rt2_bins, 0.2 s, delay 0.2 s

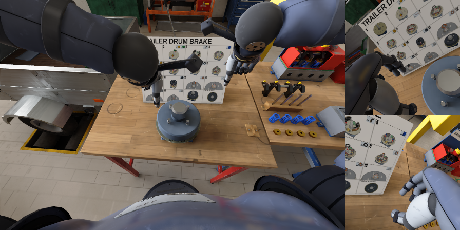R 451 -251 1093, 0 0 -100, 77 -64 0, 19, tips 15 24 124, 15 71 126, 6 44 74, -10 40 66, -21 39 60. L 418 5 1078, 0 -1 -100, -100 5 0, 64, tips 15 -7 124, 24 -86 125, 6 -86 125, -10 -40 66, -22 -39 59. Base. Head -7 56. Camera 120 -9 1393, 55 -7 -83, -13 -99 0

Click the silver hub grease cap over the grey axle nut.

0 128 128 128 128 128 128 207 128 128 128 128 128 128 128 128 128 128 128 128 128 128 128 135 163 132 128 128 170 86 128 128 128 128 128 128 128 128 128 128 128 128 128 128 128 128 128 128 128 128
